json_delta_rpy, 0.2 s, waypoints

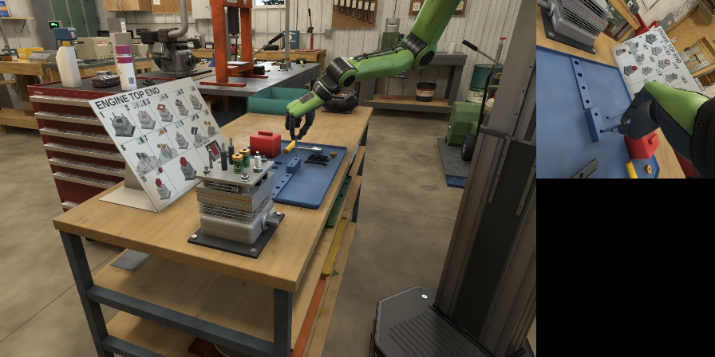R 425 -376 932, 2 -28 -96, 99 -14 6, 0, tips 15 37 124, 16 54 126, 7 44 68, -10 41 60. Base. Camera 917 481 1240, -38 -83 -42, -91 42 -1

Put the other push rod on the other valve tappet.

{"arm": {"position": {"x": -0.1, "y": -0.2, "z": 8.9}, "rotation": {"roll": 0.0, "pitch": 0.1, "yaw": -0.8}, "thumb": {"thumb_x": 0.3, "thumb_y": 2.9, "thumb_z": -0.9}, "index": {"index_x": 0.0, "index_y": -2.0, "index_z": -1.0}, "middle": {"middle_x": 0.0, "middle_y": -1.0, "middle_z": 1.2}, "ring": {"ring_x": 0.0, "ring_y": 0.0, "ring_z": 2.0}}}
